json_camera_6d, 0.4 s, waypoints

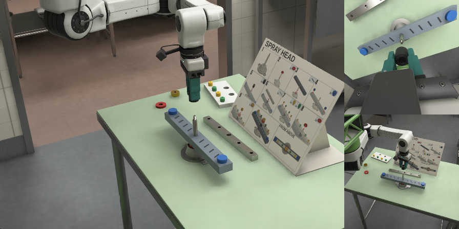R 64 -63 1625, 6 88 48, 22 45 -86, 28. Base. Camera 935, -6 -88 -47
{"arm": {"position": [0.064, -0.063, 1.625], "rotation": [0.973, -0.161, 0.167, 0.223, 0.454, -0.862], "gripper": 0.028}, "base": [0.000, 0.000, 0.000]}

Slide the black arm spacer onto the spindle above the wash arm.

{"arm": {"position": [0.067, -0.003, 1.656], "rotation": [0.973, -0.161, 0.167, 0.223, 0.454, -0.862], "gripper": 0.018}, "base": [0.000, 0.000, 0.000]}
